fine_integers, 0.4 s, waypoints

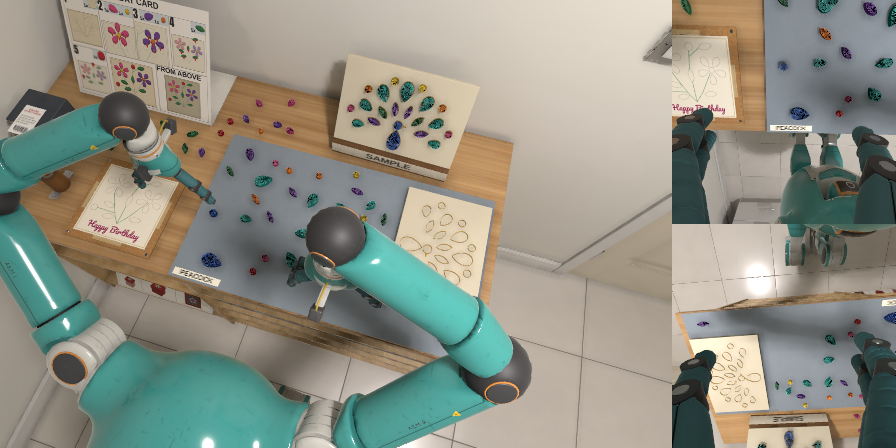R 332 -170 1105, 0 0 -100, 0 100 0, 126, tips 0 -75 146, 12 74 147, -12 74 147. L 446 209 1040, 0 0 -100, 0 -100 0, 126, tips 0 75 145, 12 -74 147, -12 -74 147. Base. Camera 151 -227 1812, 38 12 -92, 31 -95 1
33221,-16985,110499,0,-31397,2,12610,0,-7488,14559,1151,7361,14675,-1151,7361,14675,44608,20873,104022,31404,11,-20,12610,0,7515,14544,1151,-7405,14655,-1152,-7406,14655,0,0,0

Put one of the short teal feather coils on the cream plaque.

33005,-17059,110557,0,-31415,-11,12610,0,-7487,14560,1151,7360,14675,-1151,7360,14675,44405,20802,104129,31413,8,2,12610,0,7515,14544,1152,-7405,14655,-1152,-7406,14655,4515,1294,256
